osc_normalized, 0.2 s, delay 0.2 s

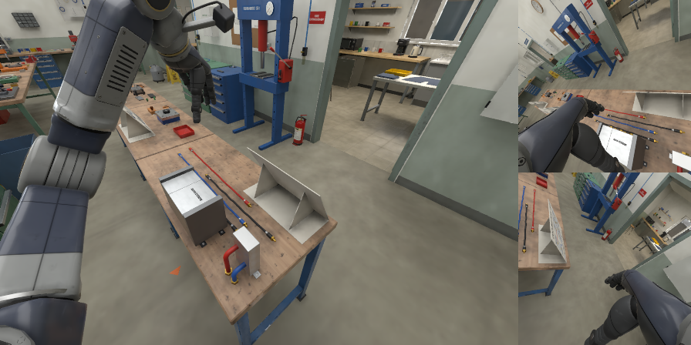R 347 -469 1365, 0 0 -100, 100 0 0, 96, tips 15 -12 123, 21 106 124, 4 106 125, -13 107 122, -28 104 102. L 566 171 1441, 0 0 -100, -100 0 0, 96, tips 15 12 123, 21 -106 124, 4 -106 125, -13 -107 122, -28 -104 102. Base. Head 5 39. Camera 118 4 1611, 78 6 -63, 8 -100 0

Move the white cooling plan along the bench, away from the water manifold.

[0.000, 0.000, 0.000, 0.000, 0.000, 0.000, -1.00, 0.000, 0.000, 0.000, 0.000, 0.000, 0.000, 0.000, 0.000, 0.000, 0.000, 0.000, 0.000, 0.000, 0.000, 0.000, 0.002, 0.000, -0.001, 0.000, 0.000, 0.000, -1.00, 0.000, 0.000, 0.000, 0.000, 0.000, 0.000, 0.000, 0.000, 0.000, 0.000, 0.000, 0.000, 0.000, 0.000, 0.000, 0.005, -0.314, 0.073, 0.000, 0.000]
